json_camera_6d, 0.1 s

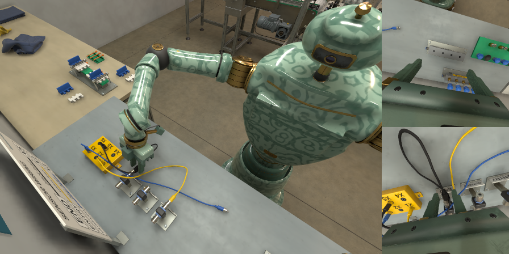R -188 138 649, -15 76 63, 78 48 -39, 31. L 286 279 306, 2 61 79, 79 48 -38, 110. Base. Camera 1531, -2 -61 -79
{"right": {"position": [-0.188, 0.138, 0.649], "rotation": [0.603, -0.432, 0.671, 0.783, 0.483, -0.392], "gripper": 0.031}, "left": {"position": [0.286, 0.279, 0.306], "rotation": [0.613, -0.633, 0.473, 0.790, 0.478, -0.384], "gripper": 0.110}, "base": [0.000, 0.000, 0.000]}

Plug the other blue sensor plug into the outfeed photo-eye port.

{"right": {"position": [-0.187, 0.129, 0.642], "rotation": [0.600, -0.435, 0.672, 0.786, 0.480, -0.391], "gripper": 0.031}, "left": {"position": [0.286, 0.280, 0.306], "rotation": [0.613, -0.633, 0.473, 0.790, 0.477, -0.385], "gripper": 0.110}, "base": [0.000, 0.000, 0.000]}
